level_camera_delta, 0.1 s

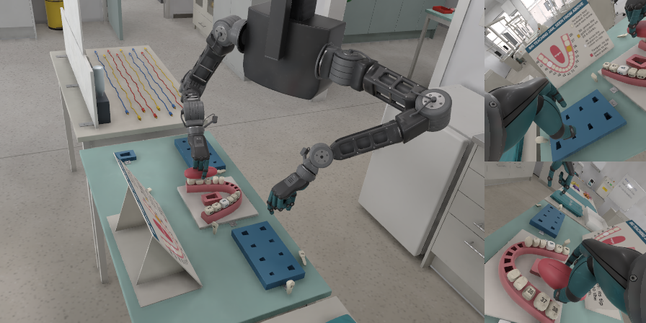R -62 957 1359, -1 100 0, 29 0 -96, 33, tips 15 13 124, 15 78 125, 6 45 63, -10 42 56. L 208 909 1115, 0 100 -1, 90 0 43, 28, tips 15 -17 124, 15 -77 125, 6 -43 74, -10 -40 66. Base. Camera 1082, 5 55 83, 100 -9 0

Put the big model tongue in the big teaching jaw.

R536510475500487499485t501515498i501485498m500500500r500499501 L500500500500500500501t500500500i500500500m500500500r500500500
